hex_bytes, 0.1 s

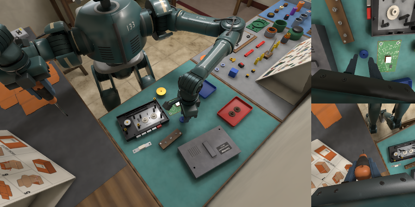R -381 426 343, -1 100 3, 91 0 41, 32. L 90 637 365, 0 100 0, -18 0 98, 32. Base. Camera 676, -4 83 56, 100 5 0

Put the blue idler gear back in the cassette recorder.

800800800800800800FEB8017FC841800800800B5B800800800
